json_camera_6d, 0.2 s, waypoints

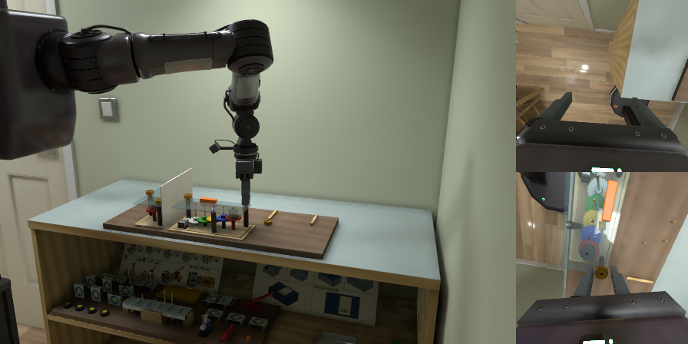R -34 75 1235, 0 97 25, 4 -25 97, 32. L -798 -170 1461, 0 97 25, 95 8 -31, 110. Base. Camera 497, 0 -97 -25
{"right": {"position": [-0.034, 0.075, 1.235], "rotation": [-0.999, -0.013, 0.042, 0.044, -0.253, 0.967], "gripper": 0.032}, "left": {"position": [-0.798, -0.170, 1.461], "rotation": [0.317, -0.241, 0.918, 0.949, 0.080, -0.306], "gripper": 0.110}, "base": [0.000, 0.000, 0.000]}

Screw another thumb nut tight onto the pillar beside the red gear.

{"right": {"position": [-0.034, 0.075, 1.235], "rotation": [-0.999, -0.013, 0.044, 0.046, -0.253, 0.966], "gripper": 0.020}, "left": {"position": [-0.798, -0.170, 1.461], "rotation": [0.317, -0.241, 0.918, 0.949, 0.080, -0.306], "gripper": 0.110}, "base": [0.000, 0.000, 0.000]}
